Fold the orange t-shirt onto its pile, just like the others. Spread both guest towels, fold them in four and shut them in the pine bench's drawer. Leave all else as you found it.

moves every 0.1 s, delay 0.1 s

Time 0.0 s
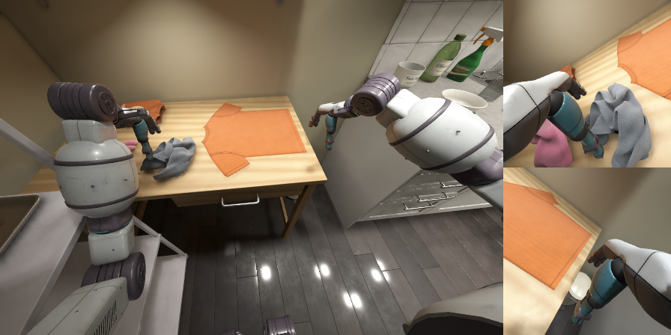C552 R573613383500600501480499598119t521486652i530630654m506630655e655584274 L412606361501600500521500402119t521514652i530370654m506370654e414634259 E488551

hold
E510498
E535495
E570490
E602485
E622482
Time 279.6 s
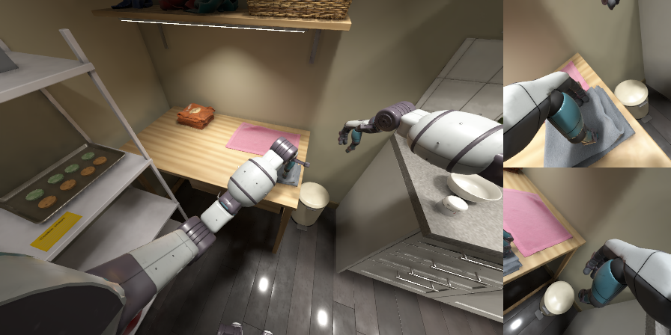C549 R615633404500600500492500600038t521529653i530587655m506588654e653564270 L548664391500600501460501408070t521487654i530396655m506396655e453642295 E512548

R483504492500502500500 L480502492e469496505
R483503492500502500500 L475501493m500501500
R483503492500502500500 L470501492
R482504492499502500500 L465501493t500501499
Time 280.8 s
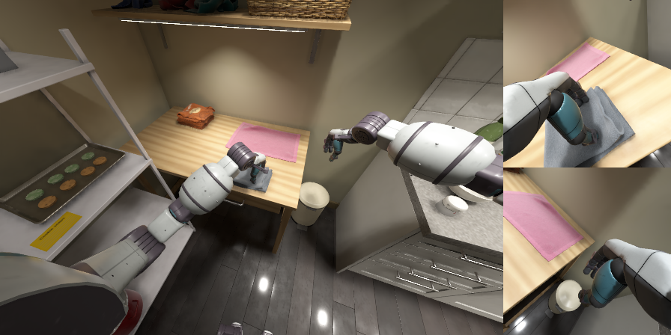C549 R594637394500600500501500600039t521528653i530588655m506588654e652568269 L507664383500600500460501408070t521488653i530397655m506397654e412641286 E512548

R483504492499502500500 L456501497
R483505492499502500500 L459501497
R483504492500502500500 L462501498
R483504492500502500500 L467501498i499500500
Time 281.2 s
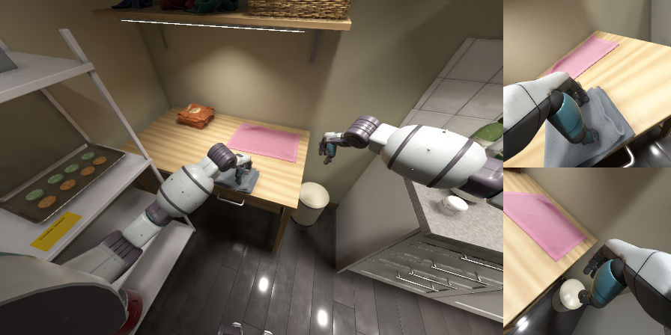C549 R588639391500600500504500600040t521528653i530588655m506588654e651569269 L490664381500600500460500408070t521488654i530397655m506397655e398638280 E512548

R483503492500502500500i500501500 L473501498
R482504492500502500500 L478501498m500500499
R483504492500502500500 L481501498
R483504492500502500500e496502505 L484501498
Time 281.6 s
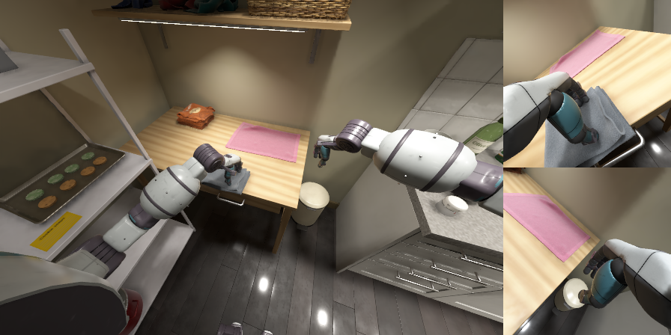C549 R581640387500600500507500600040t521528653i530589655m506588654e650571270 L479664381500600500461500408070t521488654i530397655m506397655e389635276 E512548

R483504493499502500500m500501500 L485500499t500500499
R483504492499502500500 L487500500
R483505492500502500500 L490502499
R488503494500502500500 L494501499m500500501
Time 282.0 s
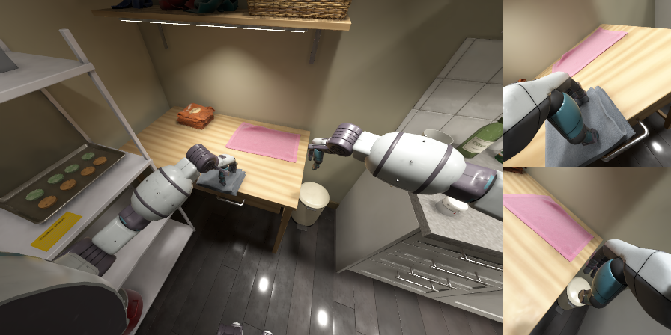C549 R574642384500600500510500600041t521528653i530589655m506589654e649573272 L473664380500600500460500408070t521488653i530397655m506397654e385633274 E512548

L497500500
R499500500
Lt500499501
hold
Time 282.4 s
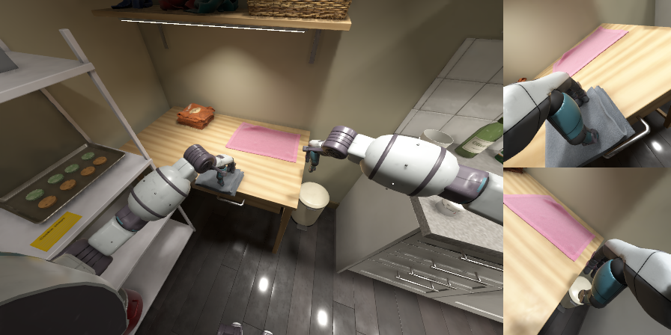C549 R571643382500600500512500599041t521528653i530589655m506589654e648574273 L471664380500600500460500408071t521488653i530397655m506397655e383632273 E512548

hold
L500501500i501500500
R500500500
R499500500 Lm499499499
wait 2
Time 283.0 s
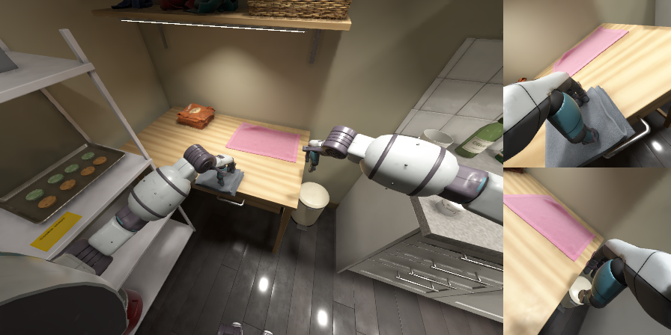C549 R570643382500600500512500599041t521528653i530589655m506589654e648574273 L471664380500600500461500408070t521487654i530397655m506397655e383632273 E512548

hold
L500495501i500501500m500499500
L499489501t500496500i499503500m501501501
L499484502t500491499i499506500m501503500
L499483504t501485499i499510500m500506500
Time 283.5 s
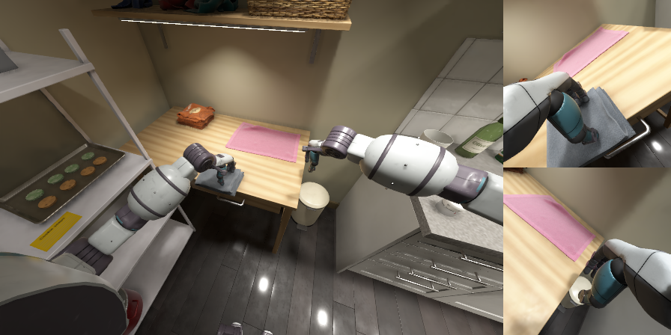C549 R570643382500600500512500599041t521528653i530589655m506589654e648574273 L471663380500600500461500408070t521487654i530397655m505396654e383632274 E512548

L499480508t501482498i500512499m500508499
L497478514t500504500i500499500m500501500
L495476522t499508500m500500501
L493477526t499511501m500499501
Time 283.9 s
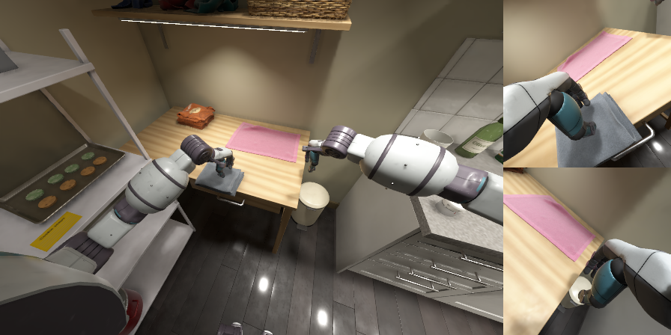C549 R570642382500600500512500599041t521528653i530589655m506589654e648574273 L470654383500600500461500408045t522471652i529408654m506403654e383630278 E512548

L495484519
hold
hold
hold
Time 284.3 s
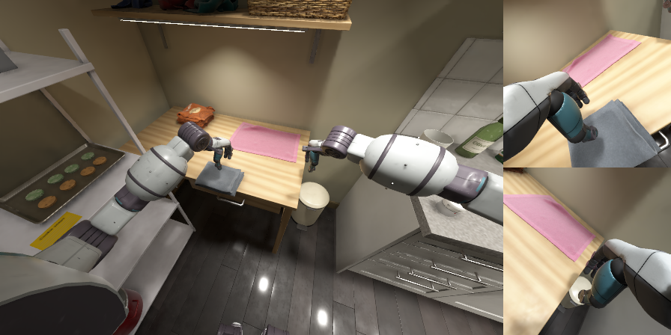C549 R570643382500600500512500599041t521528653i530589655m506589654e648574273 L468648390500600500460500408059t521482653i529402655m506402655e385627284 E512548

hold
B503499501
B514498502
B529496504
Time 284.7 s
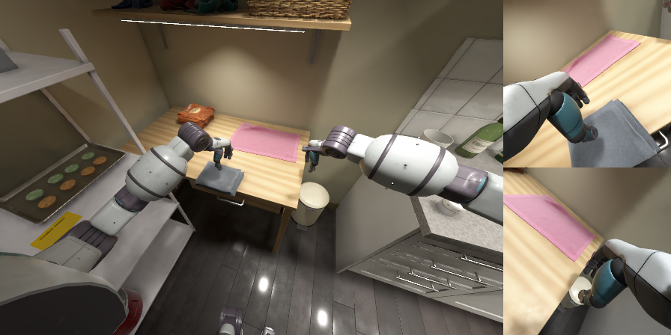C549 R570642382500600500512500599041t521528653i530589655m506589654e648574273 L469648390500600500460500408059t521482653i529402655m506402655e385627285 E512548

B544494506
B555492508
B562491510
B564491510
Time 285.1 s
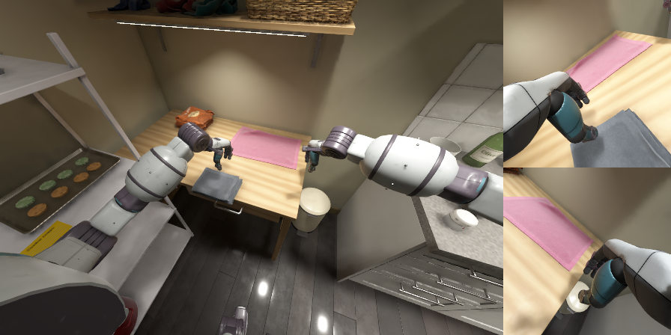C548 R570642383500600500512500599041t521528653i530589655m506589654e648574274 L469648390500600500461500408059t521482653i529402655m506402655e385627285 E512548

B561492510
B553493508
B542494506
B528496504
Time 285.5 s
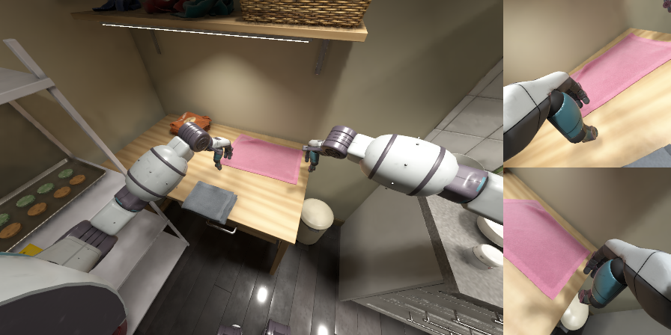C549 R570643382500600500512500599041t521528653i530589655m506589654e648574275 L468648390500600500460500408059t521482653i529402655m506402655e385627286 E512548

B513498502
R499496496
hold
hold
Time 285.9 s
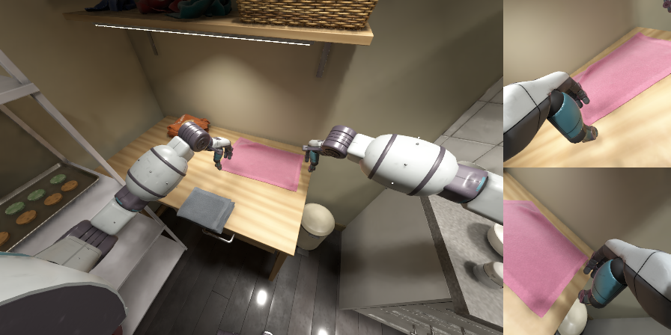C549 R570643382500600499512501599041t521528653i530589655m506589654e647574272 L468648389500600499460499408059t521482653i529402655m506402655e384627283 E512548

hold
hold
hold
hold
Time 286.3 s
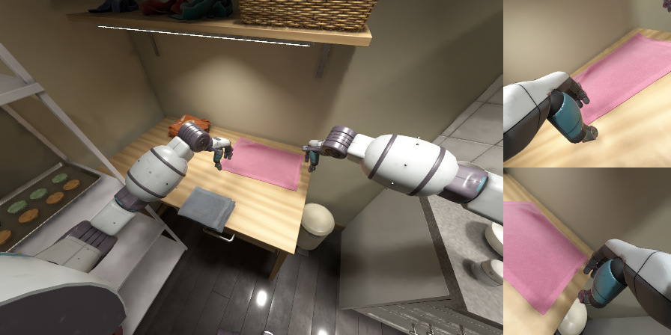C549 R570643382500600500512500599041t521528653i530589655m506589654e648574273 L468648390500600500460500408059t521482653i529402655m506402655e384627284 E512548

hold
hold
hold
R488509499500502500500 L501506513500501500500t500497500m500501500
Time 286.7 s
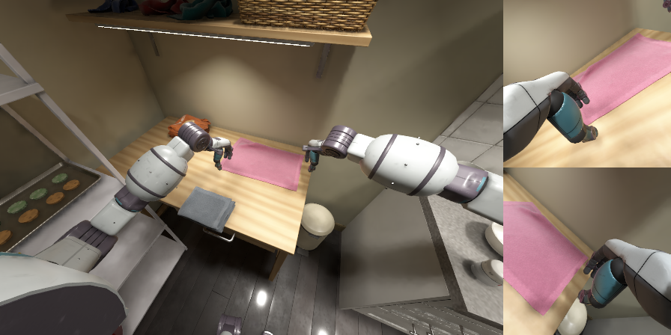C549 R570642383500600500512500599041t521528653i530589655m506589654e648574273 L469648390500600500460500408059t521482653i529402655m506402655e385627284 E512548

R476517497500503500500 L502511524t500496500i500502500m500502500
R468523495500504500500 L502515529500502500500t500498500i500501500m500501500
R471522497500504500500 L501515527500502500500t500494500i500504500m500502500
R475520497500504500500e484514513 L501515523500502500500t500499500i500501500
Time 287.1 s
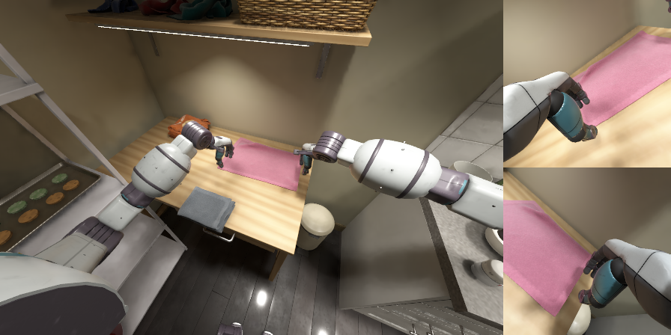C549 R563648381500600500515500599041t521528653i530589655m506589654e643579276 L469651397500600500459500409055t521479653i529403655m506403655e388627288 E512548

R479521497500504500500e485513511 L502515519501502500500t500496500i500504500m500505500
R483520497500505500500e486513509 L501516516501502500500t500497500i500505500m500505500
R487520498500504500500 L500516513501502500500m500505500
R489520499500503500500 L501517510t500497500m500501500
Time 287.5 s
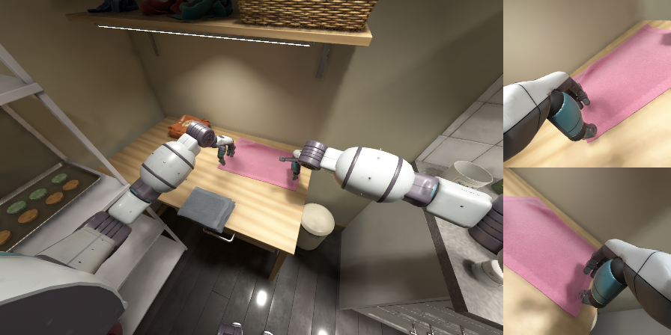C549 R554656380500600500521500598041t521528653i530589655m506589654e637584281 L470658405500600499456499410047t521475653i529407655m506408655e392627292 E512548

R492521500 L501518507t500491498i500505499m500503499
R494520500 L501517505t500500499i500501500m500501500
R496519500 L500517504t500502500
R498511500 L500511502
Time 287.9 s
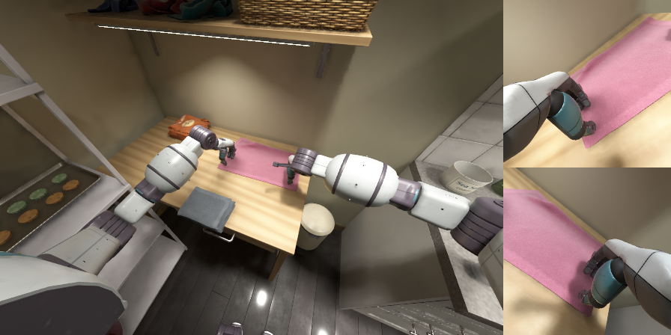C549 R550664380500600499524501597041t521528653i530589655m506589654e633590282 L470665409500600500455500411037t522469652i529412654m506411654e395628292 E512548

hold
Rt501499500
Ri500501500 Li501500500
Rt501499501
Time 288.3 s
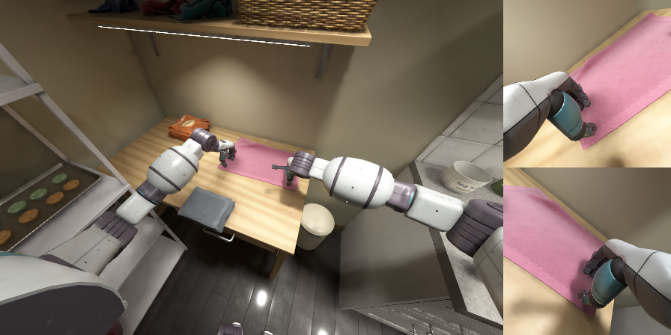C549 R550667381500600500524500597041t521527653i530589654m506589654e632591282 L470667410500600500455500411042t521473653i530411655m506411654e395629292 E512548

R499503498 L500501499
R499503496m499500501 L500501497t500501501
R499503492e503498498 L499501493
R498503487t500498500 L498501488
R497503481 L497502483
